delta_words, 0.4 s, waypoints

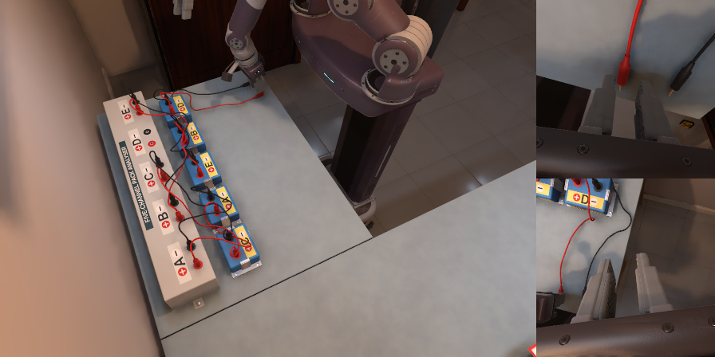R -250 611 980, -22 94 -26, -76 0 65, 25. L -32 822 900, 21 97 14, -57 1 82, 25. Base. Camera 870, 0 84 54, 100 0 0

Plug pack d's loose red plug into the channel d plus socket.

R right 0 L left 3 up 1 near 2 tipaway 0 B500500500
